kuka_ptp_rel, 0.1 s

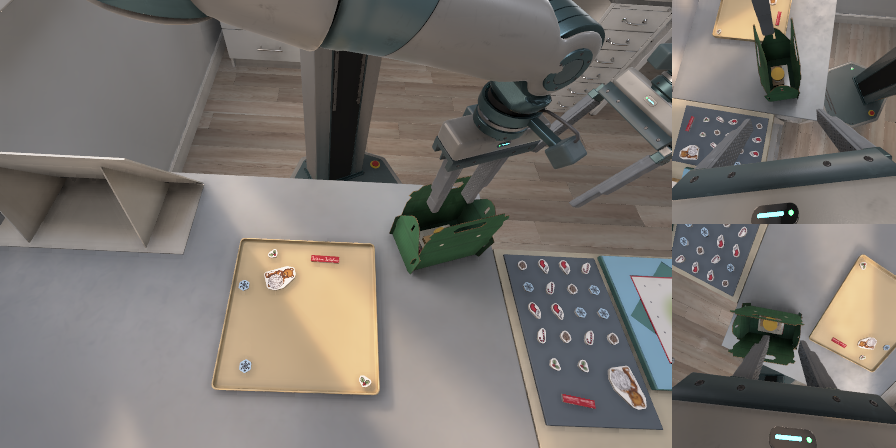R joints 104 31 -111 113 -85 72 86, 547 -120 216, 1 2 -100, -13 -99 -2, 55. L joints 73 39 -73 105 94 -79 -37, 575 97 212, -7 -42 -91, -99 17 0, 119. Torso joints 768. Base. Camera 726 -437 644, -43 24 -87, 42 91 4

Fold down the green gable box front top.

R: PTP_REL {A1 -1.17, A2 4.27, A3 0.48, A4 1.83, A5 -1.24, A6 -2.21, A7 -9.32}
R: GRIP(61.1)
